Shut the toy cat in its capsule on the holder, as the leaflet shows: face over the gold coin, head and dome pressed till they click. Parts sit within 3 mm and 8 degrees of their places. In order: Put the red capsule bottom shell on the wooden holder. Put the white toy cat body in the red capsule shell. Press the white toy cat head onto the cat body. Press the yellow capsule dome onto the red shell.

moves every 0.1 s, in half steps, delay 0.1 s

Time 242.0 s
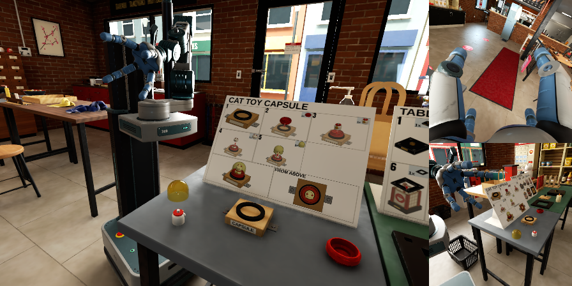C518 R434496421467529410418539542161t500407658i593500658m500593658r407500658e462443542

hold
B503500505
B511500519
B521501538
B530501553
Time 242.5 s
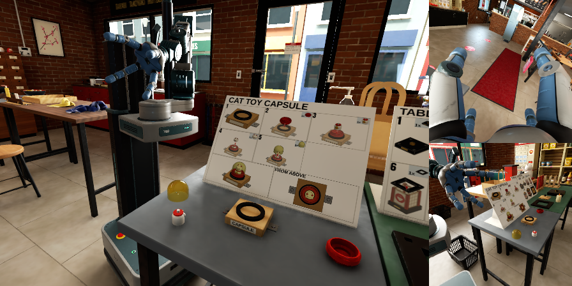C518 R439496419471529409417539539161t500407658i593500658m500593658r407500658e462443541

B535502560
R502500500 B535502561
R502500500 B532502555
B526501542
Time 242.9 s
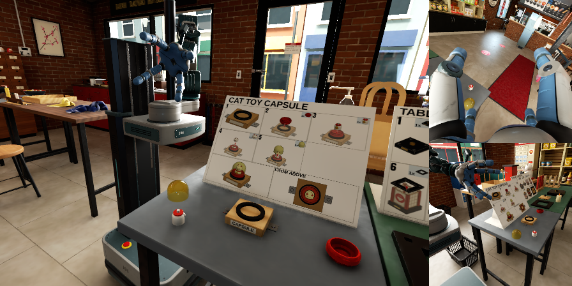C518 R466496414488529405411539523161t500407658i593500658m500593658r407500658e466443539

B516501526
hold
R494498501
hold
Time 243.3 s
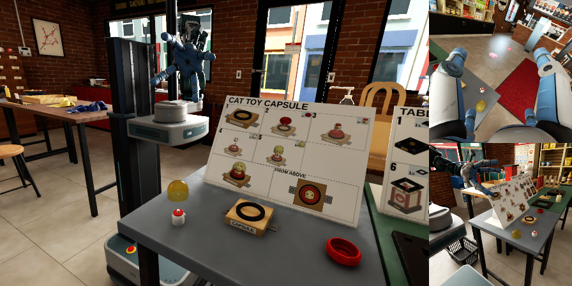C518 R477496413494529404410539518161t500407658i593500658m500593658r407500658e469443537

hold
hold
Rt500502500m500499499r501500499
Rt500509501m500497500r503500500
Rt500519504m500487504r519500506
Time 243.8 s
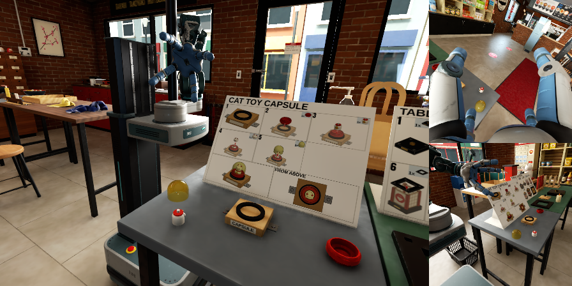C518 R476496413494529404410539518161t500407658i593500658m500593658r407500658e469443537

Rt500520504m500485505r519500506
Rt500520502m500485504r519500505
Rt500515500r519500503
Rt500513498m500494500r519500502
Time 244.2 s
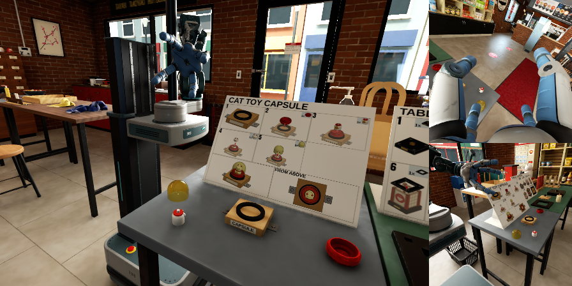C518 R476496413494529404410539518132t500429662i593500658m500580661r425500663e469443537

Rt500512497m500495500r519500501
Rt500511497m500494500r519500500
Rm500494500r519500499
Rm500494500r519500498
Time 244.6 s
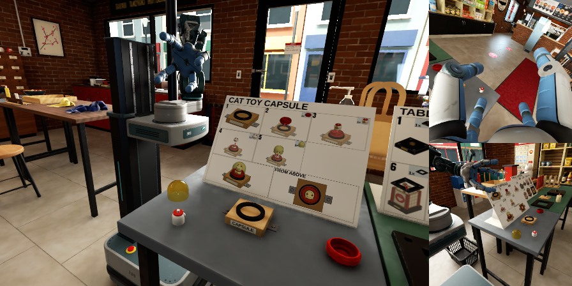C518 R476496413494529404410539518108t500445659i593500658m500572662r446500665e469443537

Rm500494499r519500497
Rm500495499r518500496
R509504493502498502500m500495499r518500495e513500496
R525508481503492505500m500494499r518500494e536500487
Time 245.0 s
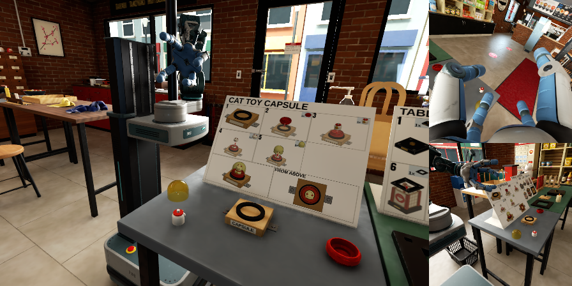C518 R476496413494529404410539518098t500448658i593500658m500565661r468500662e469443537

R543518466505484507500m500494499r517500493e559498470
R558534452507476509500m500494499r517500492e571496444
R567552441509472509500m500494498r516500491e558492411
R579564433511472510500m500495498r515500491
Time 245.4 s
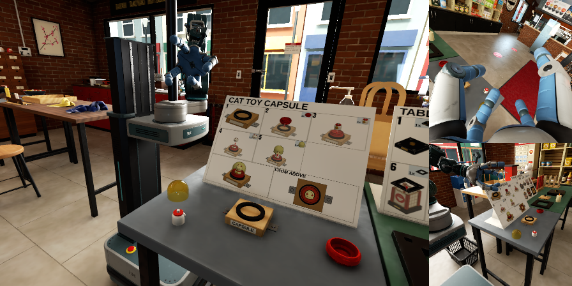C518 R484500407501532405406534510091t500448658i593500658m500559660r488500655e480442531

R585568430513472510500m500495498r515500490
R589568428513472510500m500496499r514500489
R589566428512472512500r513500488
R590564426512472514500r513500488
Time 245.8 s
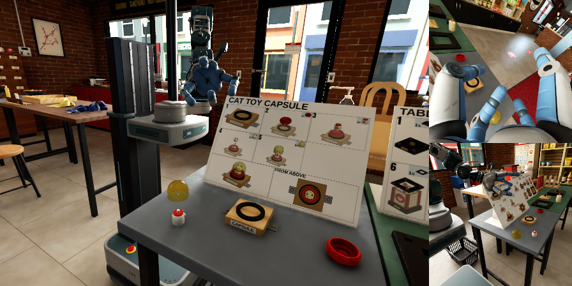C518 R502514393516541410404526494085t500448658i593500658m500553658r505500644e486441507

R592562425512472514500r512500487
R592560423512474514500r510500488
R593558421514474514500r506500491
R593556421514474514500r504500492
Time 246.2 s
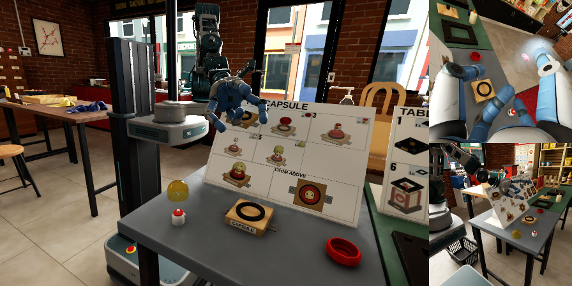C518 R521527377527551418404517478084t500448658i593500658m500552658r520500629e492446483

R591556420514474516500r502500494e539550401
R591560420516476516500r502500494
R588564422516476516500r501500494
R584570422513476518500r501500494
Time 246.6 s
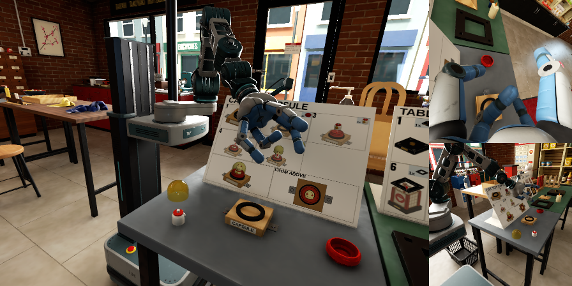C518 R540539361534563430407509463084t500448658i593500658m500552658r523500621e501456462

R575574428514476516500r501500494
R561576440514478516500r500500494
R543570456510484514500r500500494
R526558472507488509500r500500494
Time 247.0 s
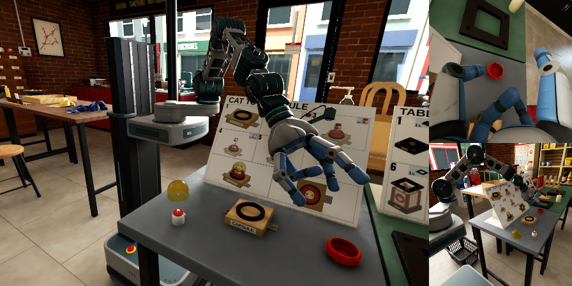C518 R555555346535574443414502449084t500448658i593500658m500552658r524500614e511468440

R514538486503492505500r500500494
R505518493502496502500r500500494
Rr500500494
Rr500500494
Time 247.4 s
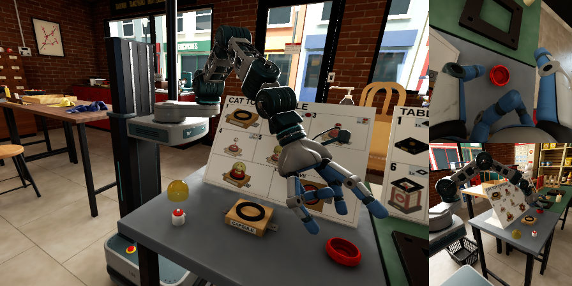C518 R559564342535578448417500444084t500448658i593500658m500552658r524500607e513475433

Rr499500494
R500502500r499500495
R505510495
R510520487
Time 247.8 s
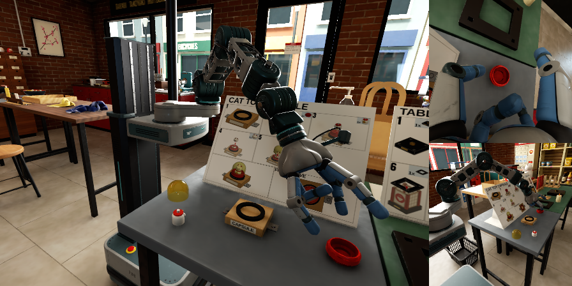C518 R559564342535578448417500444084t500448658i593500658m500552658r524500599e514475433

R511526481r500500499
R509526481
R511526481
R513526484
